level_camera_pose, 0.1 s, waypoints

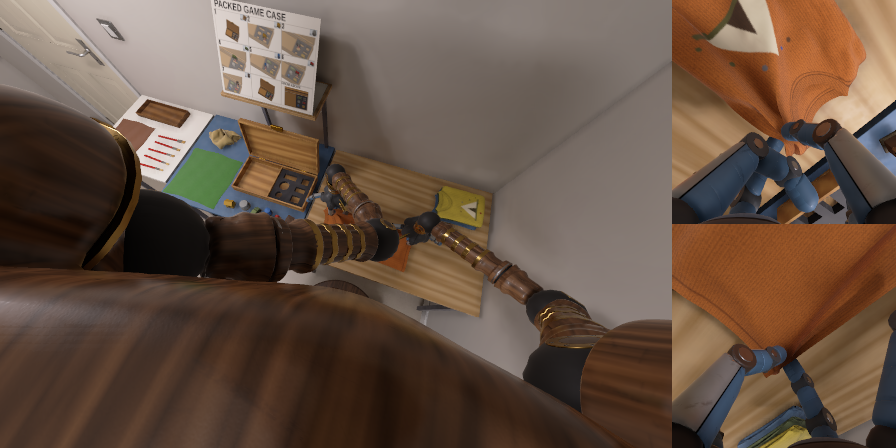R 361 1060 355, 5 99 16, 32 -17 93, 1, tips 0 -9 179, 146 0 157, 0 11 179, -145 0 159. L -11 1039 482, -3 100 -9, -33 -9 -94, 2, tips 0 9 177, -26 0 114, 1 -13 179, -140 0 160. Base. Head 18 69. Camera 1127, 0 93 36, 100 0 0
R590765339505599516532483593001t500500500i500500500m500500500r500500500 L497760371497600491467491406002t500500500i500500500m500500500r500500500 B500500500 E500500

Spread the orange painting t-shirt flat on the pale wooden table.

R589767335505599516532483593000t500504498m500494497r499500499 L497760370497599490467490406000t500494497i500500501m500507496r501500501
